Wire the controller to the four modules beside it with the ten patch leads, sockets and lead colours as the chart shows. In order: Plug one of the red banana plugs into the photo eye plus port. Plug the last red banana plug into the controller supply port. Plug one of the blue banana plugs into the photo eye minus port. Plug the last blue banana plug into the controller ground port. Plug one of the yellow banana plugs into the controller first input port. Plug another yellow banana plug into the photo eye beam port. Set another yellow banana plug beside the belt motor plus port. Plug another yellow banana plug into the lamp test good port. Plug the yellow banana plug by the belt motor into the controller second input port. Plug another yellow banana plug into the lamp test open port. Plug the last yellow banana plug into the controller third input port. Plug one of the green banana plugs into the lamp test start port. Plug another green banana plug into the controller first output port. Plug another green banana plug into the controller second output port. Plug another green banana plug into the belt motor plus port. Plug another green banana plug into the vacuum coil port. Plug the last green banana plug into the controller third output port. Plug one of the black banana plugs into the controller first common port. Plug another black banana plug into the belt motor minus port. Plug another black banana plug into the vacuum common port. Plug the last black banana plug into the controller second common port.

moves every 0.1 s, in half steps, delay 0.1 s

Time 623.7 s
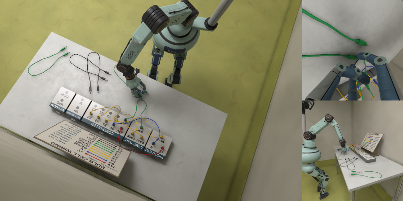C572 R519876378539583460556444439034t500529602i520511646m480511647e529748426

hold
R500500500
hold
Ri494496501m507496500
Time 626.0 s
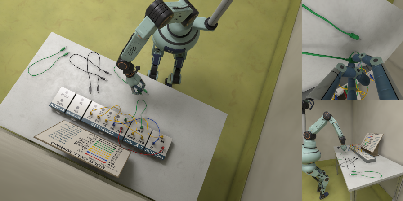C572 R519865378539583460556444439017t500528600i511502642m489503642e534741430

hold
hold
R497494497503516494500
R494488494506530489500
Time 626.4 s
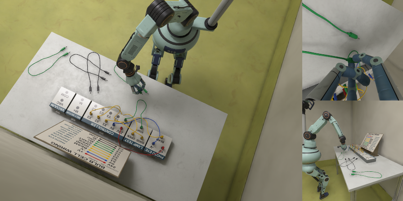C572 R518863377538583459552444436017t500528600i511502642m489503642e535740430

R491488494505534486500
R491488494504534484500
R494488494504534484500
R494488494505534486500
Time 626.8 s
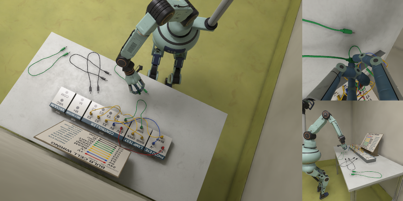C572 R517861376537580453530442424017t500528600i511502642m489503642e535739432

R491488494505534486500
R491488494505534483500
R494488494504534482500
R494490494503532483500
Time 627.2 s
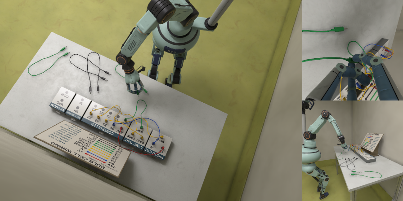C572 R515858375533578447502443418017t500528600i511502642m489503642e535737433

R493490496504532484500
R493490496505534483500
R494488494504532482500
R494490494503532480500
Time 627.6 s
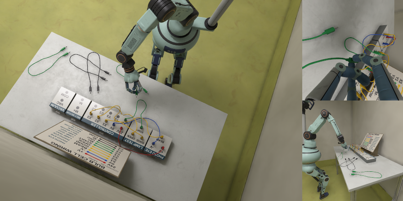C572 R514856374529576442474448419017t500528600i511502642m489503642e536736434

R494490494503532480500
R494490494503532480500
R493490496503532480500
R493490496504532479500
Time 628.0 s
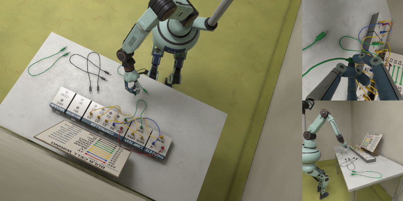C572 R512853372526573436448455427017t500528600i511502642m489503642e537735435

R493490496504532479500
R494492494503530480500
R494492494501530479500
R494490494501530479500
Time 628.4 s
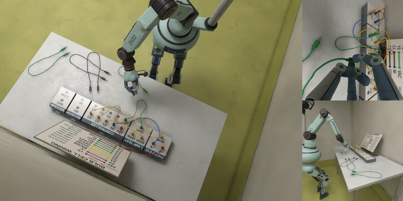C572 R511851371522570432426467442017t500528600i511502642m489503642e537734436

R493490496501530479500
R493492496501530479500
R494492494501530479500
R493492493501530476500
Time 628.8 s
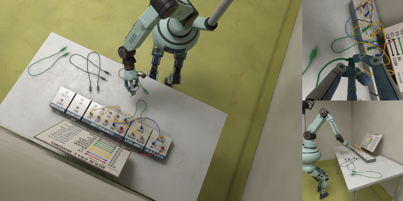C572 R509849370518568428410482461017t500528600i511502642m489503642e538733437

R493492493501530476500
R493492496500530477500
R493492496500530477500
R493492493498530476500
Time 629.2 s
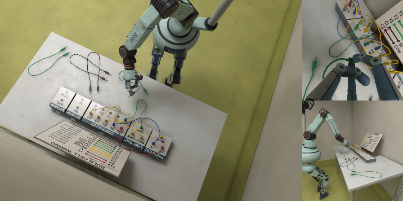C572 R507847369513565425402499482017t500528600i511502642m489503642e539732437

R493492493498528476500
R491492494498528476500
R491492494498528476500
R493492493498528476500
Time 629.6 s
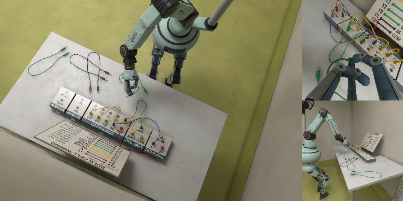C572 R505845367508562422402520506017t500528600i511502642m489503642e539732437

R493492493498528476500
R491494494498528476500
R490496493497528475500
R490496493497528475500
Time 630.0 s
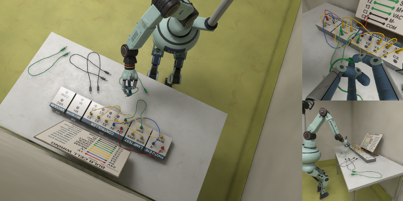C572 R503844366503560420410536524017t500528600i511502642m489503642e540732437

R490496493497528475500
R490496493494528475500
R490500493494526475500
R489502492497526475500
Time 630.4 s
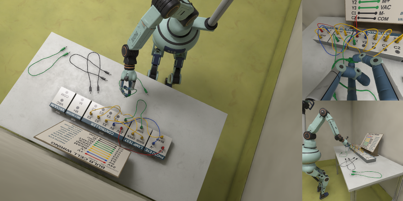C572 R501843364498557418426554539017t500528600i511502642m489503642e540732437

R489502492497526475500
R489502492495526473500
R489502492494526472500
R489504492494526475500
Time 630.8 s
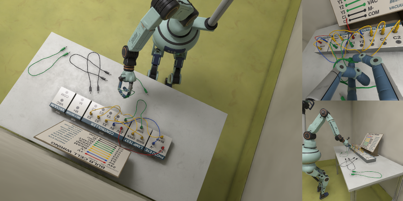C572 R498843362493555417448569550017t500528600i511502642m489503642e539733436

R489504492494526475500
R489504492493526473500
R489504489493526473500
R489504489493526473500
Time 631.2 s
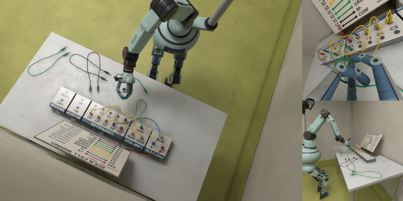C572 R496844360488553416473580554017t500528600i511502642m489503642e538735434

R491506489493524473500
R493506487493524473500
R493508485494524472500
R494510483493522473500
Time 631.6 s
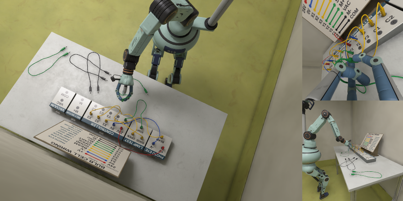C572 R493845357484551415501586551017t500528600i511502642m489503642e538736432

R494516475494512483500
R493522468496502496500
R495516476499498501500
hold
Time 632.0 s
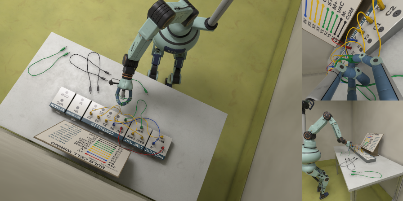C572 R492849351483549415513587548017t500528600i511502642m489503642e536741428

hold
hold
R490504476501500499500
R481512451
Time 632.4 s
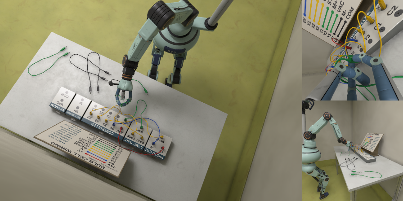C572 R492849351483550415513587548017t500528600i511502642m489503642e536741427

R480520444503500500500
R481522451503500500500
R488524466
R496526482501502499500
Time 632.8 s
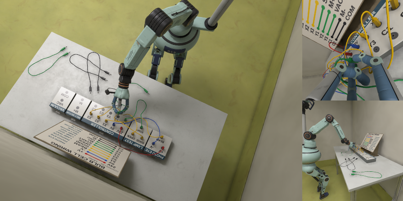C572 R488854339484551416513586550017t500528600i511502642m489503642e534748422

R498516493
R499504499
hold
hold
R500504500
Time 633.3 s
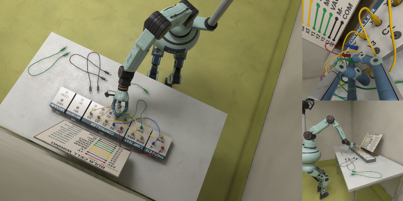C572 R487856338483552416514585550017t500528600i511502642m489503642e533751420

R501506499
R501508499
R500508500
R500510500
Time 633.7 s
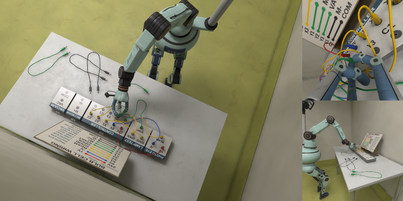C572 R487858337483552416514586550017t500528600i511502642m489503642e533752420

R500510500
R500512500
R500510500
R500506500
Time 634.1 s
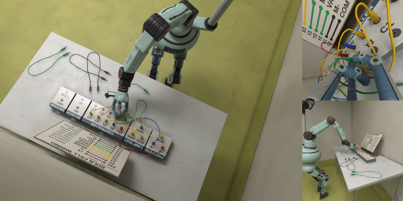C572 R487860338483552416514586550017t500528600i511501642m489502642e532753419

hold
R500504500
hold
R500504500
R501506501494500500500
R501508504489500500500
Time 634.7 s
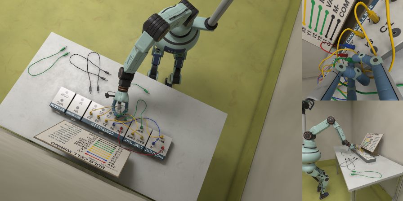C572 R487860338483551416514586549017t500528600i511501642m489502642e532754419

R500512503492502500500
R499516501
hold
hold
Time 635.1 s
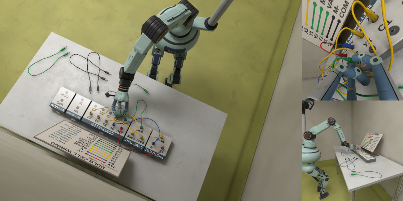C572 R487862338483547413514588545017t500528600i511500641m489501641e530756418

hold
Ri506504499m494504499
Rt500500501
R500504500i506504499m494504499
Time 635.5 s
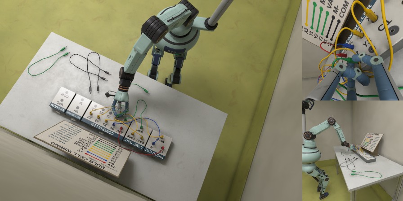C572 R487862338483547413514588545019t500528600i512501640m488502640e530756418

Rt500501502i508505501m493504500
Rt500500501i504505505m496504504
Rt500500498i498503503m502502503
Rt500499497i495501502m505501502
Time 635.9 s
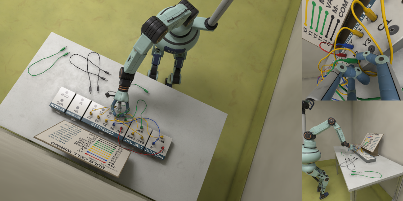C572 R487862338483547413514588545031t500528602i520507643m481507642e530757418

Ri497501502m503501502
Rm501501503
Ri501502503m499502503
Rt500500501
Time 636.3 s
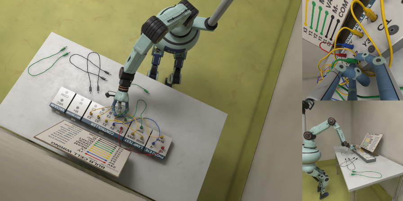C572 R487862338483547413514588545027t500527599i516509645m484509645e530757418

Rt500501502
hold
Rt500501502
R501488499501498501500t500500502
R501474499501496504500
R501466499501496504500
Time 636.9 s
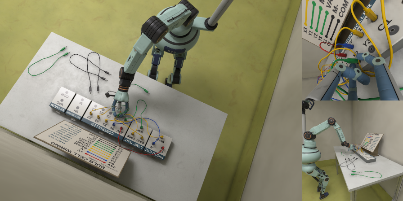C572 R487862338483547413514588545029t500528602i517510647m483510646e530756418

R501466499501498504500
R500480500
R500494500
hold
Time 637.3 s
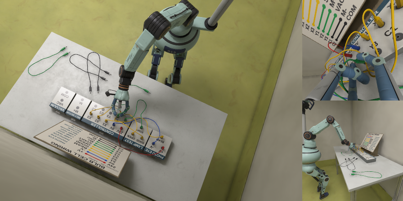C572 R488855338483547414510588546029t500528603i517510647m483510646e533751420

hold
Ri492496499m507496500
hold
Ri492495499m508495499
Ri492495498m509495498
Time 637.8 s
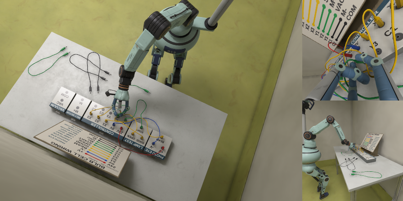C572 R488855338483547414510588546022t500528603i512507647m488507647e533751420

Ri492495497m507496497
Ri489494495m511494495
hold
Ri490496496
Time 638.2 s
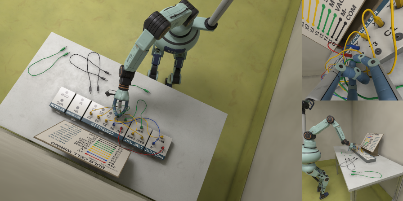C572 R488855338483548414510588546016t500528603i509504647m491504647e533751420

Rt500500497i490497495m510497495
hold
hold
hold
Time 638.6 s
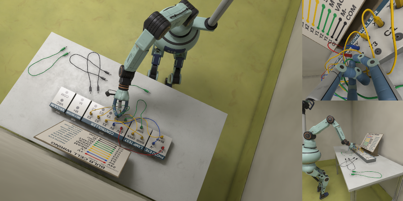C572 R488855338483548414510588546015t500528600i509503647m492503647e533751420

hold
hold
R500498500
R500496500
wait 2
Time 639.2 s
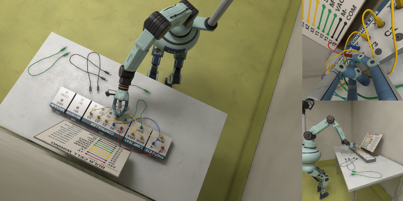C572 R488855338483547414510588546015t500528600i509504647m492504647e533751420

hold
R500510500
R500520500
R500524500
R499524501
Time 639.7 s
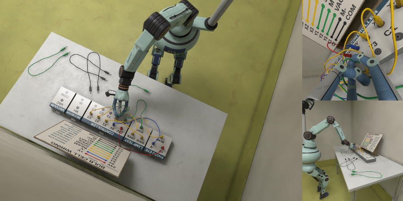C572 R488857338483547413510588546014t500528600i509500646m492500646e532752420

R499526501
R500528500503500500500t500500501i491506498m509506498
R501524501t500500502i492509500m509509499
R501522501i491507498m510507498
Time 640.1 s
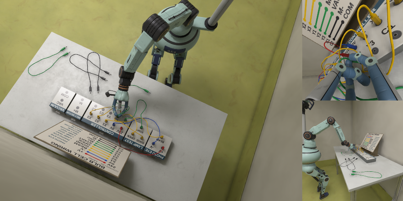C572 R487859338483547413510589546018t500528600i508493643m491493643e531755419

Ri490507498
R500516500t500500498
hold
hold
R500490497
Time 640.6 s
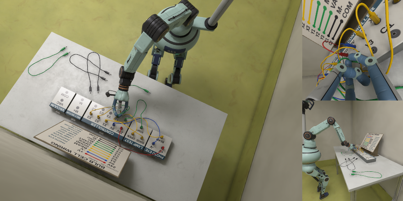C572 R487860338483547413509588546018t500528600i508492643m491492643e531755419

R499468496
R499472496
Rt500500501i489496494m511497494
R500496500t500500502i489492492m511495493
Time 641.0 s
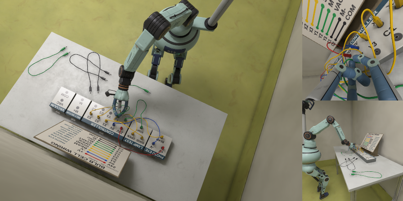C572 R487856338483548414510588547014t500528599i508504647m492502646e532752420

Rt500500502i488491492m510496494
Ri504503500m496503500
Rt500500498i506504500m494504500
Ri506505500m494505500
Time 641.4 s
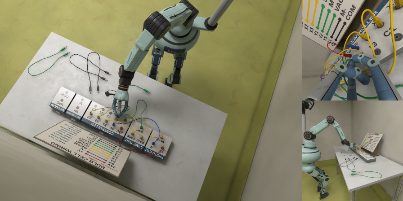C572 R487855338483548414510588547017t500528601i510505646m490503645e532751420

Rt500499498i506504499m494504499
Ri507505500m493506500
Ri506504501m493506502
Rt500500501m496504502
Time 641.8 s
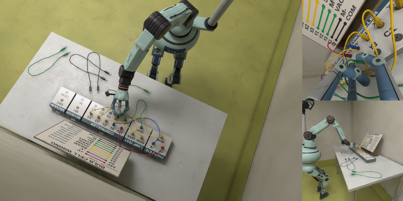C572 R487855338483548414510588547028t500527599i517509646m483508645e532751420

hold
Rt500501502m500501500
Rt500501502m500501500
Rt500501502
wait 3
R499500499501484501500
R497502497503470500500
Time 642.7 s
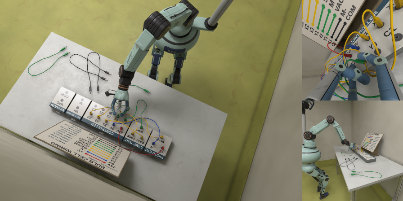C572 R487855338483548414510588547033t500529602i519511647m481511646e532751420

R496504499506464500500
R496504499504464501500
R496504499504464501500
R494504497506464500500
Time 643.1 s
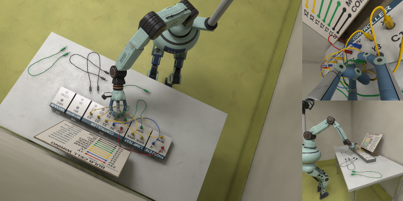C572 R487856337504550414497586550033t500529602i520511647m481511646e527755422

R496504496506464500500
R496504496504464501500
R496506496504464501500
R496506496504464501500
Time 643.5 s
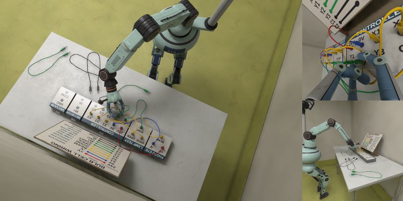C572 R487857337526554420482584551033t500529602i520511647m481511646e521762423

R496504496503464500500
R496504496504464499500
R496504496506464500500
R497504494504468501500
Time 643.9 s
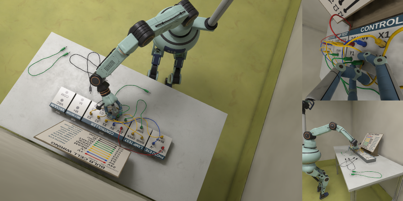C572 R487858336549557434466582546033t500529602i520511647m481511646e514778421

R501514493501480501500
R506524494
R504524499m500500501
R501516499
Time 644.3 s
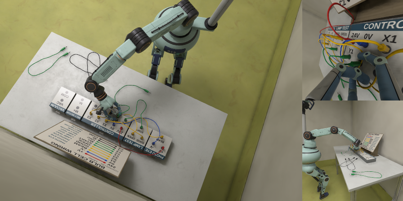C572 R488861336556559442460581543033t500529602i520511647m480511646e513785419

R500508500
hold
R501504499m500501499
hold
Ri493499501
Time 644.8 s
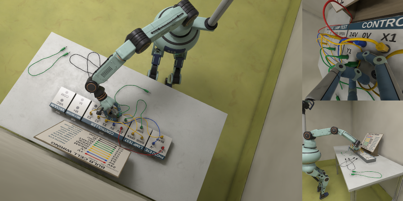C572 R487863336556559442460581543032t500529602i519508646m480511647e513786419

Rm507497501
Ri492499501
Ri493498500
Ri493498499
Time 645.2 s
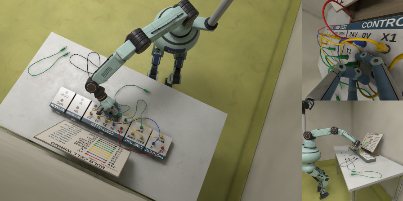C572 R488863336556559442460581543025t500529602i513506647m484509648e513786419

Ri495499499m503500499
Ri497499500
hold
Ri499500500
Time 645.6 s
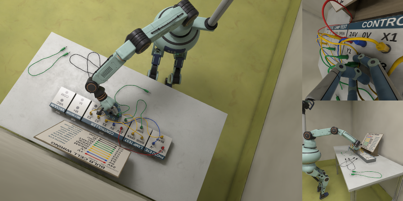C572 R488863336556559442460581543021t500529602i508504647m485508648e513786419

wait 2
Rt500499498
Rt500499497
hold
R499504501
R496506504
R492506509t500500501
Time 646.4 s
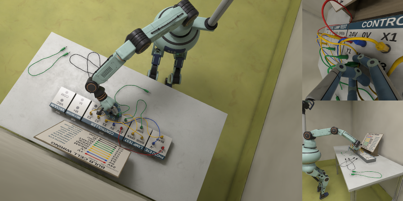C572 R488864336556559442460581543019t500528599i507503647m485507647e513786419

R489506511t500500502
R486504514i498503500
R482504516t500501502i496506500
R482504516i494508500
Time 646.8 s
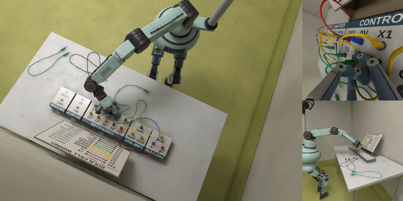C572 R486864338556558442460581543020t500528601i509502647m483505648e512787420

R486504514t500500498i494509500
R489504514t500499497i499504500
R490504513i502502501
R493504507i503501501
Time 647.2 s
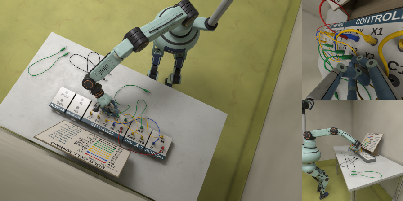C572 R483864341556558442460581543015t500528599i504502645m487505646e510788422

hold
Rt500500501
R499504501
Rt500501502i506504500m495503501
Rt500501502m494504499
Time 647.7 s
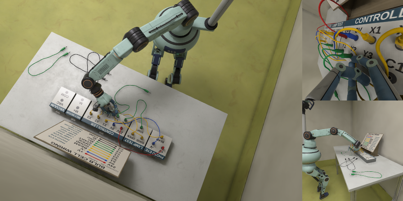C572 R482864341556559442460581543015t500528600i505502645m487504646e510788422

hold
Rt500499498i508506502m495505499
Ri508506502m494507500
Ri509507503m492509502
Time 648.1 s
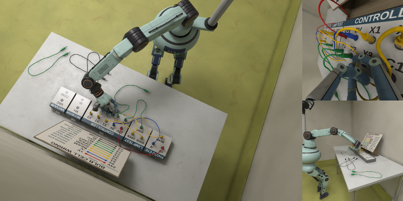C572 R482864341556559442460581543021t500528600i509503643m483506644e510788422

Ri510508503m489511504
Rm492510504
Ri508507503m495509503
Rt500501501m499507503
Rt500501502m502506503
